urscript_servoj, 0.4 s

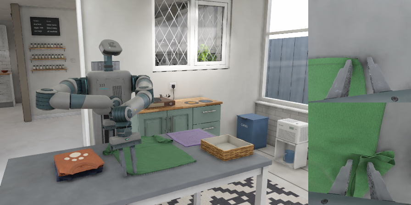R joints 89 22 -96 114 -94 86 -96, 505 -42 15, 0 -3 -100, 15 -99 3, 34. L joints 87 -10 -95 28 84 -82 47, 808 -28 15, 13 7 -99, 14 -99 -5, 34. Torso joints 581. Base. Camera 1800 -228 517, -94 30 -19, 31 95 -1
servoj([1.5567, 0.3812, -1.6841, 1.9870, -1.6369, 1.5001, -1.6842]) # right
rq_move(188) # right
servoj([1.5219, -0.1674, -1.6510, 0.4972, 1.4739, -1.4324, 0.8147]) # left
rq_move(186) # left
set_torso([0.581])
set_base([0.000, 0.000, 0.0000])

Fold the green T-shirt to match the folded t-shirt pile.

servoj([1.5576, 0.3822, -1.6823, 1.9875, -1.6340, 1.5008, -1.6852]) # right
servoj([1.5221, -0.1676, -1.6509, 0.4953, 1.4743, -1.4335, 0.8128]) # left
